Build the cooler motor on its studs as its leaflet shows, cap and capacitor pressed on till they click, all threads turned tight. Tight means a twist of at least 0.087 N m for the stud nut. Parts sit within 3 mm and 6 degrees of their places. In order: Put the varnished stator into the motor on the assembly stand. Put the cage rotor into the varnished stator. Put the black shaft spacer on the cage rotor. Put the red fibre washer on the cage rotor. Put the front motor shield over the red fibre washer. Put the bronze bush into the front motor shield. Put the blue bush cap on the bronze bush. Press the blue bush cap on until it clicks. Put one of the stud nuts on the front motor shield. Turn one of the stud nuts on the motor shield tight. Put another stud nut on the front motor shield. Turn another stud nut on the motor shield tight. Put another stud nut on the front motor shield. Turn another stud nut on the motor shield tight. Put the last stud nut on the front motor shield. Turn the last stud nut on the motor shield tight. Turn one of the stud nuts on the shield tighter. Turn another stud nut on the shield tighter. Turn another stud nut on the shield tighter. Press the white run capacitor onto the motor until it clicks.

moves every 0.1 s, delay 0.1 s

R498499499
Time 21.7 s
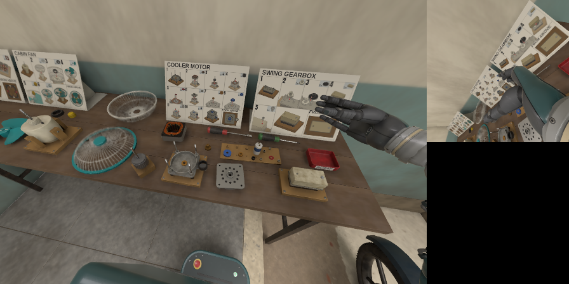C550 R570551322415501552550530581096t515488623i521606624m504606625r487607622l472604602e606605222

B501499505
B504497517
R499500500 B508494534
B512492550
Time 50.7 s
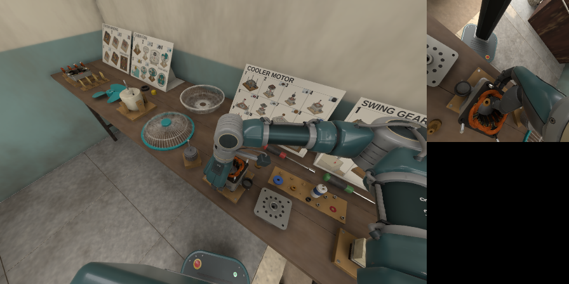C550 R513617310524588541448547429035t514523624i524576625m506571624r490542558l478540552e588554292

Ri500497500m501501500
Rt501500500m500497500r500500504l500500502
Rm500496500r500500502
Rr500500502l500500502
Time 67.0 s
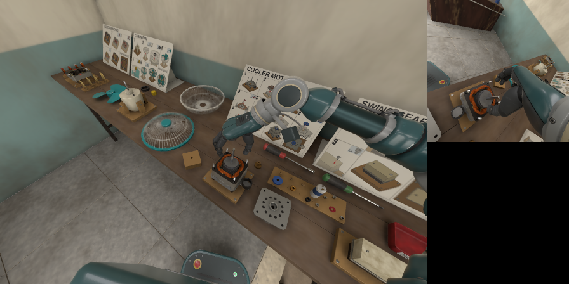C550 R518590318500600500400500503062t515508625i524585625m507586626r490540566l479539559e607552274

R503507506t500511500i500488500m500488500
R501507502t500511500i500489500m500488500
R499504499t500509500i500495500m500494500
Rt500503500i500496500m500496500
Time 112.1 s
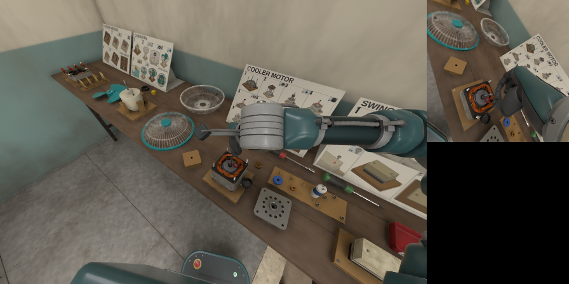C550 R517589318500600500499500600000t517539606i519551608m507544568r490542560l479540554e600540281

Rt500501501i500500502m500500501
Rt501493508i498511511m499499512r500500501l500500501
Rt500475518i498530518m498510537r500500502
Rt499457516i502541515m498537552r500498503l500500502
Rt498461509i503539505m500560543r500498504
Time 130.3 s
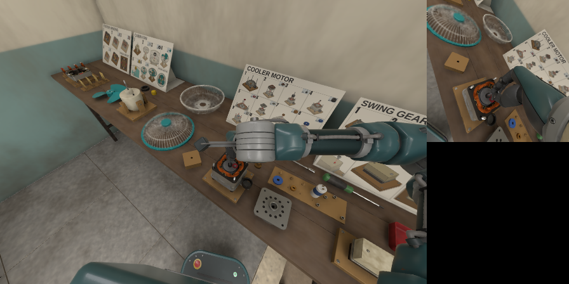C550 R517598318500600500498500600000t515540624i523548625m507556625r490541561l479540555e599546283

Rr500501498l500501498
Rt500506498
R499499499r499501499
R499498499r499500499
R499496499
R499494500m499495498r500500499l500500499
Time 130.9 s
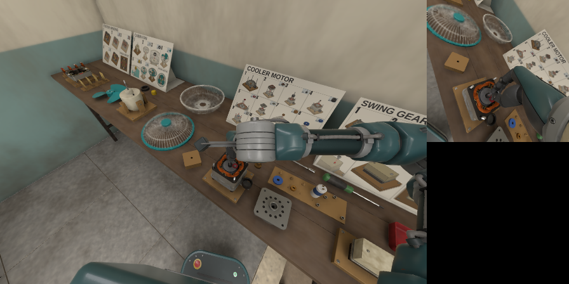C550 R517598318500600500498500600000t516540624i523548624m507556625r490542558l478541553e599546283

R499493500t500507498i500498500r500501499
R499493499
R498494499r500501499
Rt500507498i499497499l500501499
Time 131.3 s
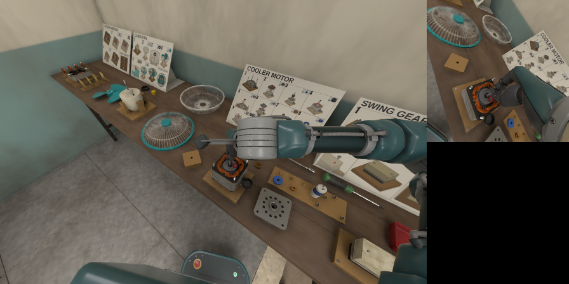C550 R517596318500600500498500600000t516542623i524548625m506554625r490543557l478541552e599545282

Rr500500499
hold
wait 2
Ri499497499
hold
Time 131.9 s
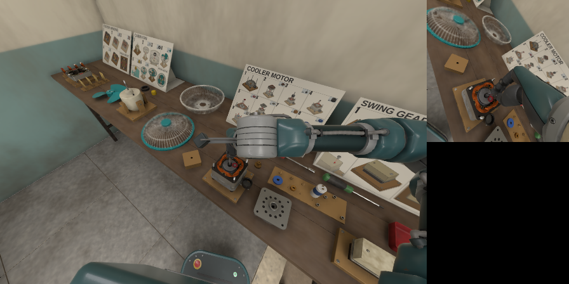C550 R517595318500600500498500600000t513544623i523547625m506552624r490543556l478542551e599544283

hold
R499501499t503504499i499499500m500499500l500499501
Rt502496500i501506501m501505501r500499502l501498503
Rt502486501i501515502m501513501r500498506l501498506
Rt502483501i501517501m501515501r500497507
Ri501520500m500515501r500499507
Ri501516498m500510501l500500502
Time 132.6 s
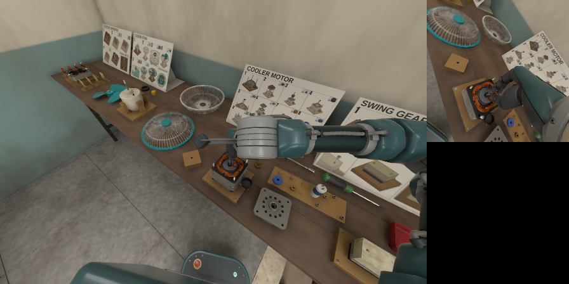C550 R517595318500600500498500600005t514536624i523553626m506558624r490541560l478540555e599544283

Ri500506499m500502500r500500502l500500502
Ri499500500r500500501
Rm500497500
hold
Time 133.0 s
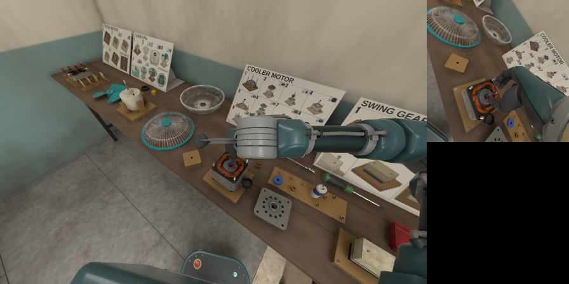C550 R517595318500600500498500600029t515526624i524570625m506570625r490540566l478540558e599544282

Ri500499500l501499501
hold
hold
R498500500500500496500
R497500501501499491500
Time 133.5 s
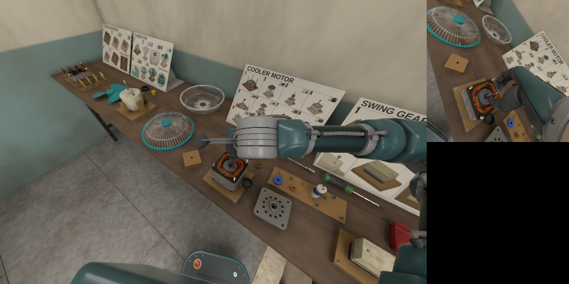C550 R517595318500600500499500600027t515526624i523568625m506568625r490540566l479539560e599544282

R495501501501498486500
R495502500501498484500
R496502499501499483500
R497503498501499482500
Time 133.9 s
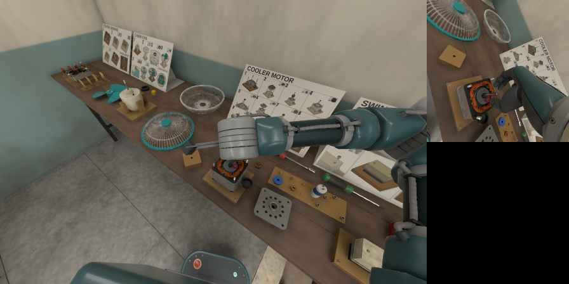C550 R516596319520598501496500600027t515526624i524568625m506568625r490540566l479539560e591541289

R496503498501498482500e468485516
R495503499501498482500e466479514
R496502499501499482500e464477512
R496503499501499482500e464479510
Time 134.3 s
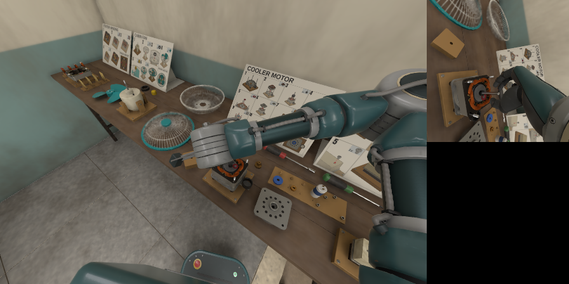C550 R516597318545589503494500600027t515526624i524568625m506568625r490540566l479539560e578534296

R496504499501498483500e464483508
R496504499501498483500e466490508
R497503499502499483500e467496508
R497504499502498483500
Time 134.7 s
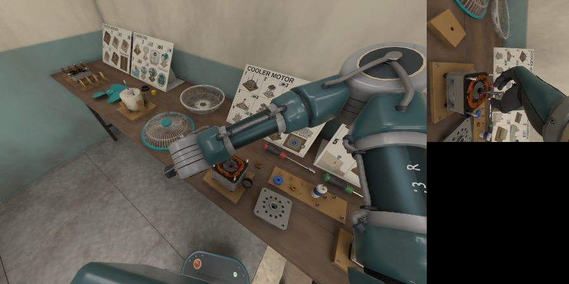C550 R516598318566575505492500600027t515526624i523568625m506568625r490540566l479539560e563527300

R497504499502498482500e469506507
R497504498502498483500e469505505
R497504498501499487500e473500502
R498502499501499491500e478495499
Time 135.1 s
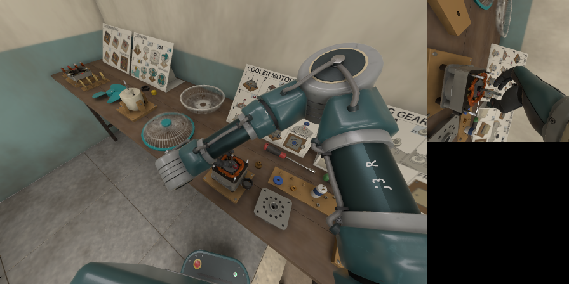C550 R516599318582556509490500599027t515526624i523568625m506568625r490540566l479539560e549528302

R499501499501500494500
hold
R500500499500500499500
R500500499
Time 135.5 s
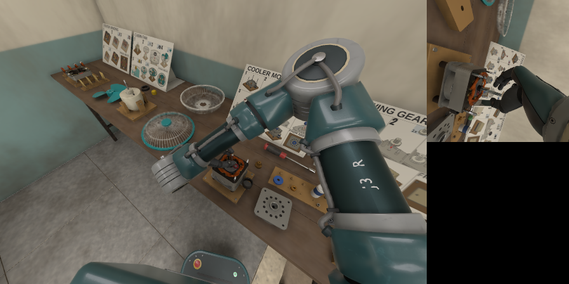C550 R516599318586550509490500599027t515526624i523568625m506568625r490540566l479539560e543527302

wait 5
Rt500504500i500496500m500495500
hold
Rt500504500i500496500m500495500
Rt500504500i500496500m500495500
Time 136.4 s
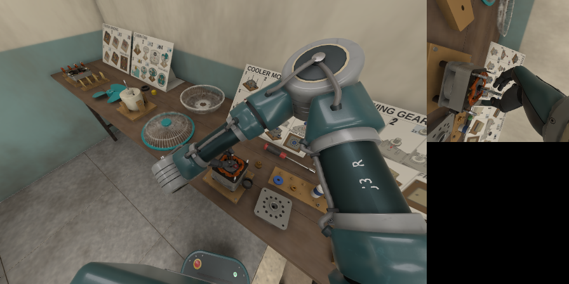C550 R516599318586550509490500599023t515528624i524566625m506565625r490540566l479539560e543527302

Ri500496500m500495500
Rt500504500i500495500m500495500
Rt500504500i500495500m500495500
Rt500504500i500495500m500495500
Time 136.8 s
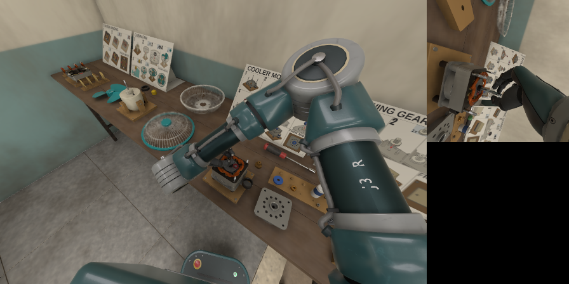C550 R516599318586550509490500599012t515533624i524560625m506558625r490540566l479539560e543527302

Rt500504500i500495500m500495500
Rt500504500i500495500m500499500
Rt500499500i500495500
Rt501508497i499497498m499494497r500500499l500500499
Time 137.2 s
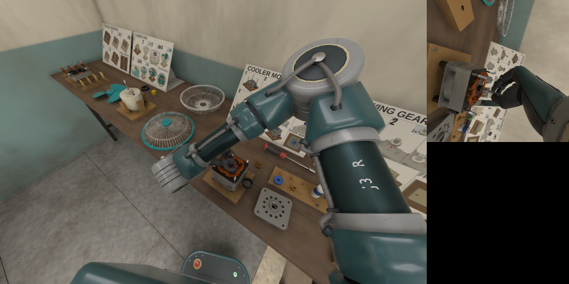C550 R516599318586550509490500599004t515536625i524555626m506555626r490540566l479539560e543527302

Rt502516494i498493496m499490495r500500497l500500498
Rt502521492i498492496m499488494l501500497
Rt501516494i498494497m500491495r500500497
Rr500500497l501501497
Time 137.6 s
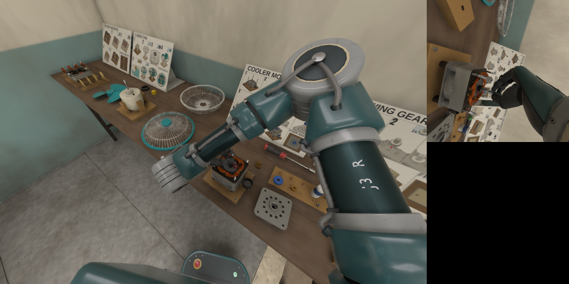C550 R516599318586550509490500599001t516538624i524553625m506554626r490540564l479539558e543527302

Rr500500497
Rr500500497l500500498
Rm498490495r500500497l500500498
hold
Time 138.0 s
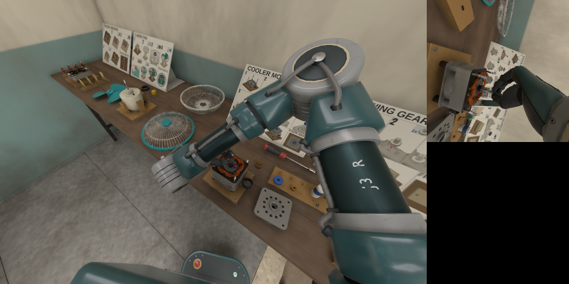C550 R516599318586550509490500599001t516538624i523554624m507554626r490540560l479540555e543527302

R499498499r500501498l500501498
R499497499
R500495499
R500494499t500518493i499492497m500488493r500501499l500501499
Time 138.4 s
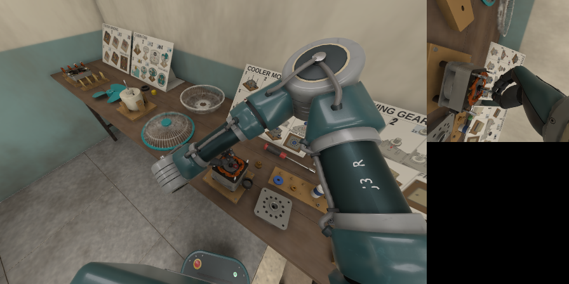C550 R516599318586550509490500599001t516538624i523553624m505555626r490541558l479540552e543527302

R499493499t500519492i499492497m500487492
R499493499t499518493i499494498m499486492r499501499l500501499e499493498
R500495499t501516493i499494498m498488494r499501499
R501497499
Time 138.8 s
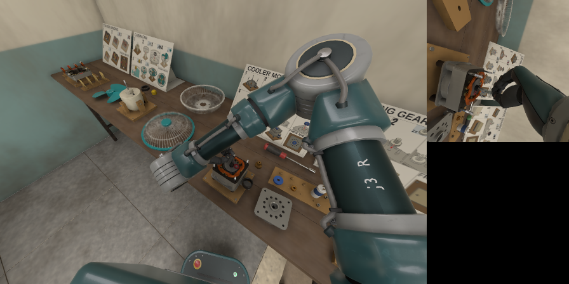C550 R516597318586550509489500599000t516543622i523551624m506552624r490542557l478541551e543525302

Rr500501499
Rt501513494i498494497m501492496
Rt500507497i499496498m501495497r500501500
Rt499501500i499499500m501498499r500500502l501499502
Rt499499500i500499500r500499503l501499503
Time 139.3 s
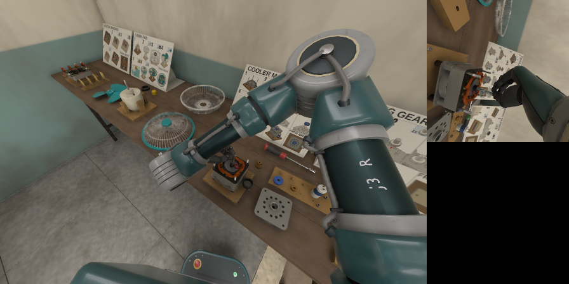C550 R516596318586550509489500599000t516544622i523552624m505551625r490543556l478542551e543524301

Ri499499500r500499504l501499503
Rt500501499r500499503l500499502
Rt500503499i499498499
Rt500505499m500497499
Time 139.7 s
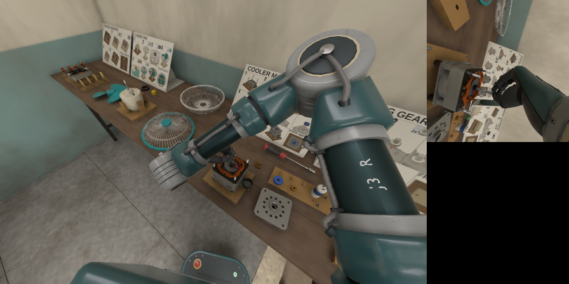C550 R516596318586550509490500599000t516542622i523552625m506551625r490541560l479540554e543524301

Rt500506498i500497499m500496498r500500499
Rt501507498
Rt501507497i499496498m500495497
Rt501508497l501501499
Rt501510496i499496498m500494496r500501499
Rm499493496r500501498
Rt501511496l500500499
Rt501505498i500500499m500498498r500499501l500500501
Rt500493501i501508501m501507500r500498503
Rt500486502i502514502m501513501r500499503l500498506
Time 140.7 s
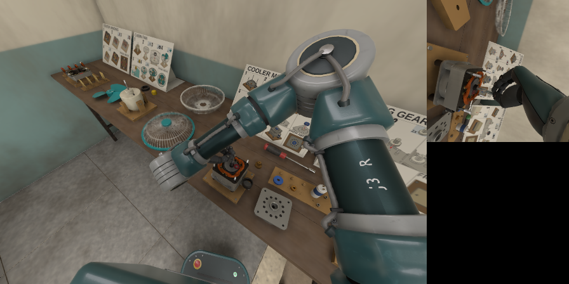C550 R516596318586550509490500599000t515543622i523552624m506553624r490541559l479541554e543524302

Rt499484502m500514501
Ri500508501m500508501r500500502
Rt500496500r500500502
Rr500500502
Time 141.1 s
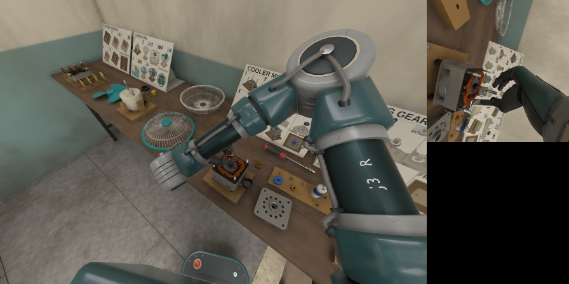C550 R516596318586550509490500599023t515527624i525566626m506566625r490541563l478539559e543524302

Rr500500502
Rr500500502
Rr500500502
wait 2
R501503499
R502506499
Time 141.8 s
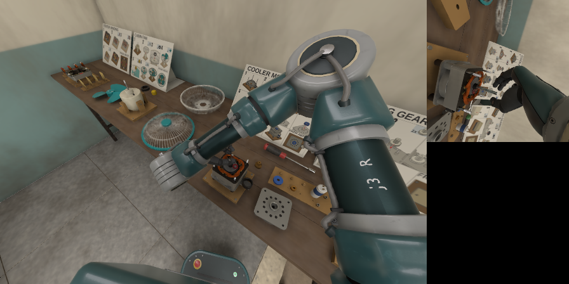C550 R516596318586550509490500599024t515527624i524566626m506566625r490541566l478539559e543524302

R503508500
R503508500
R502506500
R501504499
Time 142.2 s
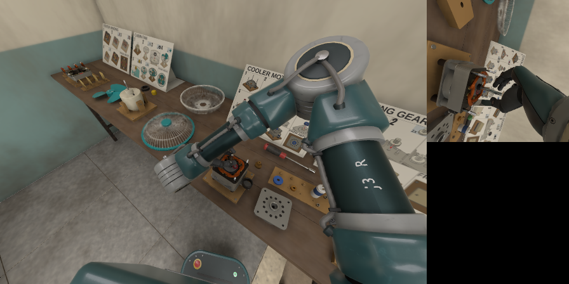C550 R517600319586550509490500599024t515527624i524566626m506566625r490541566l478539559e543526302

hold
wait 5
Rt500504501i500493500m500495500
hold
Rt500504500i499493499m500495500
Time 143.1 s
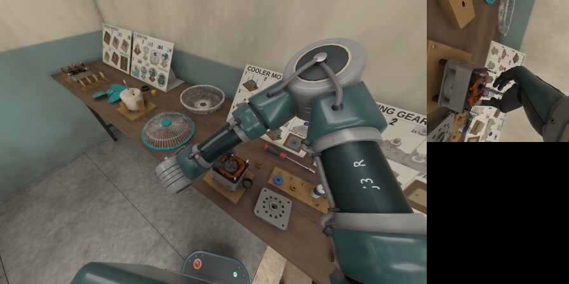C550 R518600319586550509490500599022t515528624i524565626m506565625r490541566l478539559e543527302

Rt500506500i499493500m500495500
Rt500506500i500494500m500495500
Rt500505500i500494500m500494500
Rt500506500i500498499m500494500
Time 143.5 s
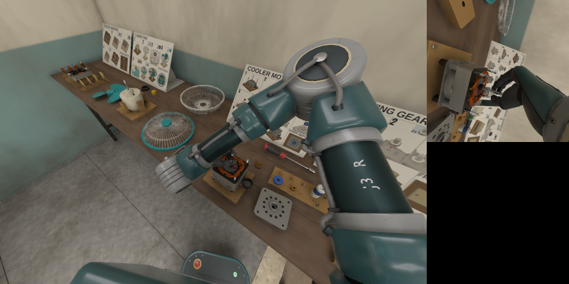C550 R518600319586550509490500599008t515534625i524556626m506558626r490541566l478539559e543527302

Rt500502499m500494499
Rt500505498i499495498m500498499
Rt501512495i498490497m499497497r500500498l501501498
Rt502519493i497486496m499494496r500500497
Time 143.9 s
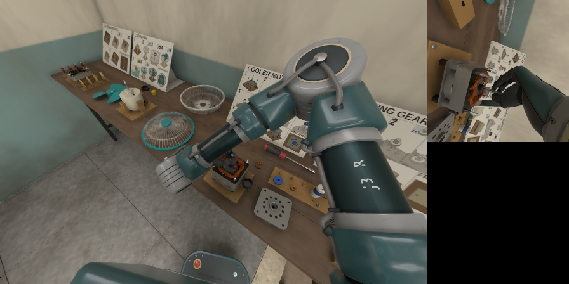C550 R518600319586550509490500599001t515537624i524555626m507552625r490541566l478539559e543527302

Rt502520492i497486495m499494496l501501497
Rt502518493r500500497
Ri496486494m500496498r500500497l500500498
R498500499r500500497l500500498
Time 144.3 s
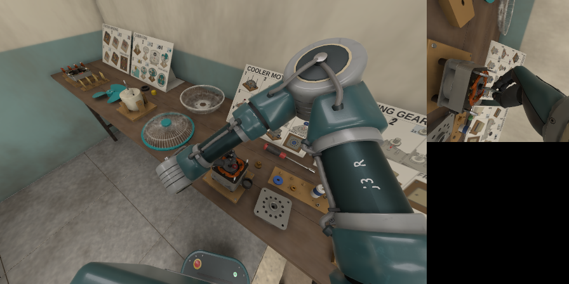C550 R518600319586550509490500599000t515541623i525553626m505548622r490541562l479540556e543527302

Rr500500497l500500498
Rl500501498
R498499499r500501497l500501498
R498498499
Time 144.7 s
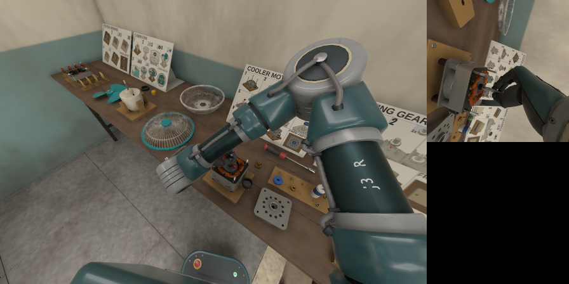C550 R518600319586550509490500599000t515541623i524553626m506548622r490541559l479540553e543527302

R498497499l500501498
R497496499r499501499
hold
R498497499t502517492r499501499
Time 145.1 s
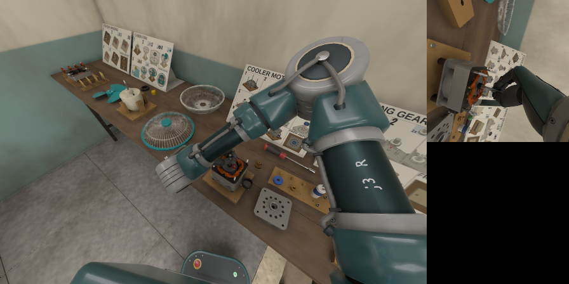C550 R518600318586550509490500599000t516542623i523552625m506548622r490542557l478542551e544527302

R498497499r500501499
Rt501517493
Rt501516493
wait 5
Rt501508497i499494498m500498499
Rt500501500i500499500m500499500
Rt500499500i500501500m500501500
Rt500499500i499501500m500502500
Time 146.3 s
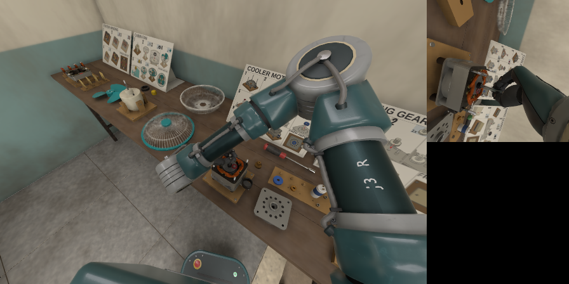C550 R518599318586550509490500599000t516542623i524552626m506549623r490543556l478542551e544526302

Rt500499499i499502499m500503499
Rt500498499i500502499m500503500
Rt499490500i501513500m500510501r500500503l500499503
Rt499482501i500515500m500515503r500499504
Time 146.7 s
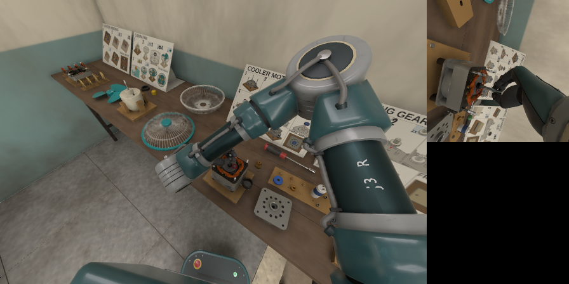C550 R518599319586550509490500599000t516540623i523555625m506552622r490543556l478542551e544526302

Rt499486501i500511500m500513502r500498507l501498506
Rt500493501m500508502
Rt500500501r500501503l500500503
Rr500500502l500500502
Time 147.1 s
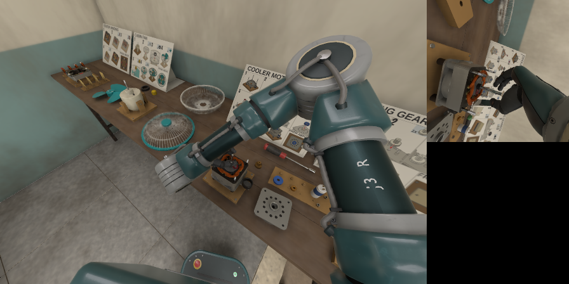C550 R518599319586550509490500599028t515524624i524568625m506567625r490541563l479539557e544526302

Rt500501500m500501500r500500502
hold
Rr500499501l500500501
Rr500499501
hold
R499498499500500502500e508504501
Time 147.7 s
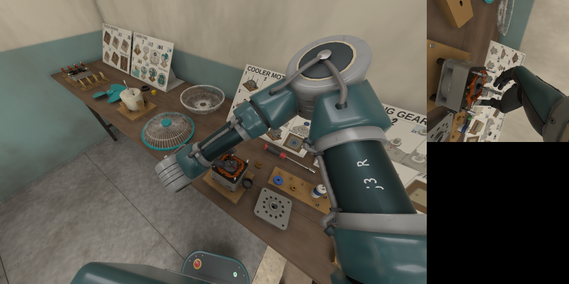C550 R518599319586550509490500599028t515525624i524568625m506568625r490540566l478539559e544526302

R499496499500500506500e517505501
R501494499500500510500e523499498
R502492499499501514500e524486493
R502490499499501517500e525478489
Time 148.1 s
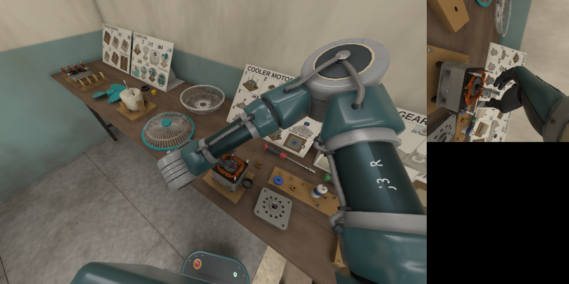C550 R518597318580559509490499599028t515525624i524568625m506568625r490540566l478539559e550527302

R502490499499501517500e526476487
R502491499499501517500e529482486
R502491499499502518500e534491487
R502490500499502518500
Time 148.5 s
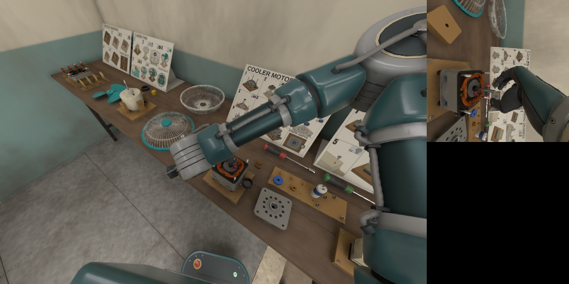C550 R518594318563578507491498600028t515525624i524568625m506568625r490540566l478539559e561518297

R503490500499501517500
R504492499499501517500
R504494499499502517500
R504496499498502517500
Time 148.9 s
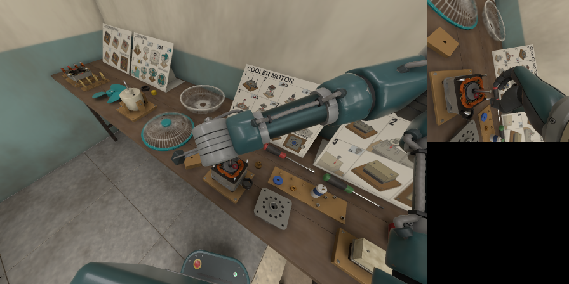C550 R519591318541591505494497600028t515525624i524568625m506568625r490540566l478539559e576518291

R504498500498502517500e539521484
R505499500499501517500e539521481
R505499499499501517500
R504498499499501515500
